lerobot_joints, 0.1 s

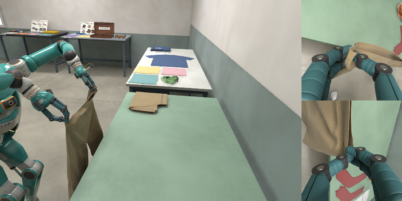R joints 135 80 -94 124 -104 64 -110, 550 -166 1049, 63 12 -77, 76 12 64, 0, tips 0 -4 145, 12 -3 145, -12 4 147. L joints 116 90 -78 125 -100 52 -8, 548 175 1041, 61 -34 -72, 2 -89 45, 0, tips 0 5 145, 12 -6 147, -12 -5 147. Torso joints 411. Base. Camera 938 -810 1479, -4 89 -45, 100 6 3
{"right_j1.pos": 134.8, "right_j2.pos": 80.0, "right_j3.pos": -94.4, "right_j4.pos": 123.7, "right_j5.pos": -103.8, "right_j6.pos": 64.1, "right_j7.pos": -110.1, "right_grip.pos": 0, "right_thumb_x.pos": 0.0, "right_thumb_y.pos": -4.1, "right_thumb_z.pos": 145.2, "right_index_x.pos": 11.5, "right_index_y.pos": -2.7, "right_index_z.pos": 145.5, "right_middle_x.pos": -11.5, "right_middle_y.pos": 3.9, "right_middle_z.pos": 147.0, "left_j1.pos": 116.1, "left_j2.pos": 89.6, "left_j3.pos": -78.2, "left_j4.pos": 124.8, "left_j5.pos": -99.9, "left_j6.pos": 51.9, "left_j7.pos": -8.3, "left_grip.pos": 0, "left_thumb_x.pos": 0.0, "left_thumb_y.pos": 5.4, "left_thumb_z.pos": 145.4, "left_index_x.pos": 11.5, "left_index_y.pos": -5.6, "left_index_z.pos": 147.0, "left_middle_x.pos": -11.5, "left_middle_y.pos": -5.2, "left_middle_z.pos": 146.8, "t1.pos": 410.8, "forward.pos": 0.0, "left.pos": 0.0, "turn_left.pos": 0.0}

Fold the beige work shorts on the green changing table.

{"right_j1.pos": 131.6, "right_j2.pos": 79.2, "right_j3.pos": -95.5, "right_j4.pos": 124.7, "right_j5.pos": -107.2, "right_j6.pos": 62.7, "right_j7.pos": -107.9, "right_grip.pos": 0, "right_thumb_x.pos": 0.0, "right_thumb_y.pos": 24.2, "right_thumb_z.pos": 126.1, "right_index_x.pos": 11.5, "right_index_y.pos": -22.7, "right_index_z.pos": 132.7, "right_middle_x.pos": -11.5, "right_middle_y.pos": -20.9, "right_middle_z.pos": 133.0, "left_j1.pos": 113.0, "left_j2.pos": 88.9, "left_j3.pos": -79.3, "left_j4.pos": 125.8, "left_j5.pos": -104.2, "left_j6.pos": 50.4, "left_j7.pos": -6.3, "left_grip.pos": 0, "left_thumb_x.pos": 0.0, "left_thumb_y.pos": -24.2, "left_thumb_z.pos": 125.8, "left_index_x.pos": 11.5, "left_index_y.pos": 18.4, "left_index_z.pos": 133.0, "left_middle_x.pos": -11.5, "left_middle_y.pos": 19.2, "left_middle_z.pos": 132.8, "t1.pos": 411.0, "forward.pos": 0.2, "left.pos": -0.1, "turn_left.pos": 0.0}
